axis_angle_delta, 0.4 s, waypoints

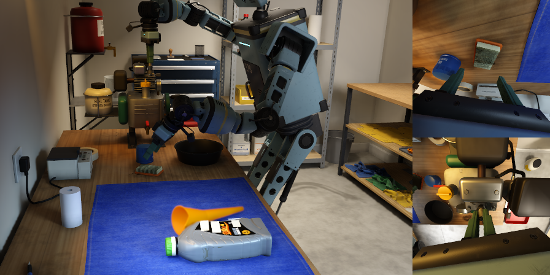R 564 5 1137, -1 0 -100, 24 -97 0, 10. L 590 420 858, 50 -26 -82, 45 89 0, 75. Base. Camera 685 1890 1353, -19 -94 -29, -98 19 2

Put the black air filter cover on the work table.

right position: 0.2 0.1 0.1; rotation: 0.00 -0.01 -1.00 48.6; gripper: 0.0
left position: 0.1 0.1 0.0
base: 0.0 0.0 0.0
